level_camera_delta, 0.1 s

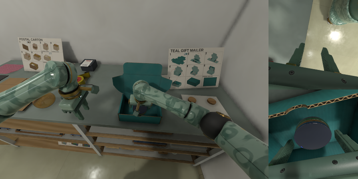R 35 509 382, 1 96 29, -100 -1 7, 103. L -229 390 261, 0 100 -1, -9 -1 -100, 43. Base. Head 5 43. Camera 1390, 0 69 73, 100 0 0

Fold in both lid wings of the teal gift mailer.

R501496499500500500500 L501499503500500499500
